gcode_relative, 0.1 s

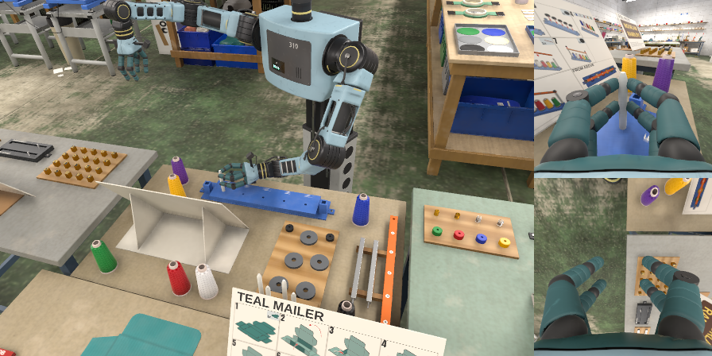R 434 -480 410, 0 0 -100, 86 51 0, 49, tips 19 -33 131, 19 33 131, -19 33 131, -19 -33 131. L 381 -100 89, 84 -54 -1, -54 -84 -1, 6, tips 19 11 130, 19 -11 131, -19 -11 131, -19 11 130. Base. Camera 939 843 968, -49 -60 -64, -74 67 -7

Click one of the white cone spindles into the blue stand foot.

T1 G91 G1 X0.0 Y0.0 Z0.0 A0.0 B0.0 C0.0 S49.5
T2 G91 G1 X0.6 Y0.2 Z-2.0 A0.0 B0.0 C0.0 S0.0
